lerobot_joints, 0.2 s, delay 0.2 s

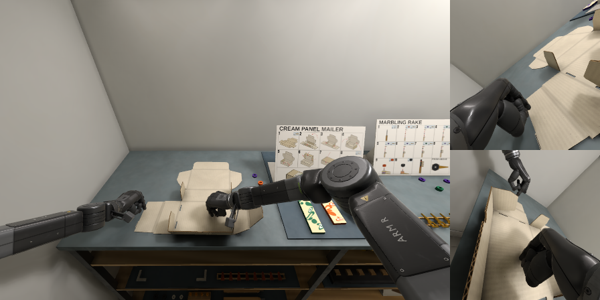R joints 85 10 -132 72 48 3 51, 517 54 15, 10 19 -98, 45 86 22, 0, tips 21 44 80, 18 46 123, 6 44 74, -10 40 66, -22 39 60. L joints 70 64 -106 90 10 -13 85, 532 345 35, 25 -13 -96, -95 16 -27, 0, tips 21 -44 80, 18 -48 124, 6 -43 74, -10 -40 66, -22 -39 60. Torso joints 381. Base. Head 0 35. Camera 78 2 651, 82 0 -57, 0 -100 0
{"right_j1.pos": 85.5, "right_j2.pos": 10.4, "right_j3.pos": -132.2, "right_j4.pos": 72.2, "right_j5.pos": 47.9, "right_j6.pos": 2.9, "right_j7.pos": 50.7, "right_grip.pos": 0, "right_thumb_x.pos": 21.0, "right_thumb_y.pos": 44.0, "right_thumb_z.pos": 80.4, "right_index_x.pos": 17.7, "right_index_y.pos": 45.7, "right_index_z.pos": 122.7, "right_middle_x.pos": 6.3, "right_middle_y.pos": 44.0, "right_middle_z.pos": 74.4, "right_ring_x.pos": -9.8, "right_ring_y.pos": 40.1, "right_ring_z.pos": 66.3, "right_little_x.pos": -22.4, "right_little_y.pos": 38.8, "right_little_z.pos": 60.1, "left_j1.pos": 70.2, "left_j2.pos": 63.9, "left_j3.pos": -105.8, "left_j4.pos": 89.8, "left_j5.pos": 9.5, "left_j6.pos": -13.5, "left_j7.pos": 85.5, "left_grip.pos": 0, "left_thumb_x.pos": 20.9, "left_thumb_y.pos": -44.1, "left_thumb_z.pos": 80.2, "left_index_x.pos": 17.5, "left_index_y.pos": -47.5, "left_index_z.pos": 124.5, "left_middle_x.pos": 6.1, "left_middle_y.pos": -43.5, "left_middle_z.pos": 74.4, "left_ring_x.pos": -10.2, "left_ring_y.pos": -39.9, "left_ring_z.pos": 66.2, "left_little_x.pos": -22.4, "left_little_y.pos": -38.8, "left_little_z.pos": 60.1, "t1.pos": 381.1, "forward.pos": 0.0, "left.pos": 0.0, "turn_left.pos": 0.0, "pan.pos": 0.0, "tilt.pos": 34.9}

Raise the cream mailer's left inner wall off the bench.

{"right_j1.pos": 84.3, "right_j2.pos": 9.9, "right_j3.pos": -132.6, "right_j4.pos": 71.2, "right_j5.pos": 47.7, "right_j6.pos": 2.9, "right_j7.pos": 50.5, "right_grip.pos": 0, "right_thumb_x.pos": 21.4, "right_thumb_y.pos": 43.8, "right_thumb_z.pos": 80.4, "right_index_x.pos": 16.8, "right_index_y.pos": 48.4, "right_index_z.pos": 124.6, "right_middle_x.pos": 6.3, "right_middle_y.pos": 43.3, "right_middle_z.pos": 74.9, "right_ring_x.pos": -9.8, "right_ring_y.pos": 40.1, "right_ring_z.pos": 66.2, "right_little_x.pos": -22.4, "right_little_y.pos": 38.8, "right_little_z.pos": 60.0, "left_j1.pos": 66.7, "left_j2.pos": 62.4, "left_j3.pos": -104.3, "left_j4.pos": 86.0, "left_j5.pos": 6.5, "left_j6.pos": -14.7, "left_j7.pos": 84.1, "left_grip.pos": 0, "left_thumb_x.pos": 20.9, "left_thumb_y.pos": -44.2, "left_thumb_z.pos": 80.0, "left_index_x.pos": 17.4, "left_index_y.pos": -48.3, "left_index_z.pos": 124.9, "left_middle_x.pos": 6.1, "left_middle_y.pos": -43.1, "left_middle_z.pos": 74.7, "left_ring_x.pos": -10.2, "left_ring_y.pos": -39.7, "left_ring_z.pos": 66.1, "left_little_x.pos": -22.4, "left_little_y.pos": -38.8, "left_little_z.pos": 60.0, "t1.pos": 380.7, "forward.pos": 0.0, "left.pos": 0.1, "turn_left.pos": 0.0, "pan.pos": 0.0, "tilt.pos": 34.9}
